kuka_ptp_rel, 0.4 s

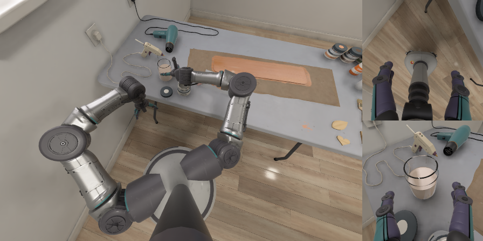R joints 120 47 56 99 53 39 -20, 501 -199 106, 84 9 -53, 10 -99 0, 83, tips 0 -50 96, 8 49 97, -8 49 97. L joints 123 10 72 86 124 83 -21, 326 2 102, 0 0 -100, 0 -100 0, 83, tips 0 50 96, 8 -49 97, -8 -49 97. Torso joints 122. Camera 32 -26 596, 35 -18 -92, -45 -89 0

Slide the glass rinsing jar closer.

R: PTP_REL {A1 -7.00, A2 -6.67, A3 -0.38, A4 -12.22, A5 -0.54, A6 -6.79, A7 -0.31}
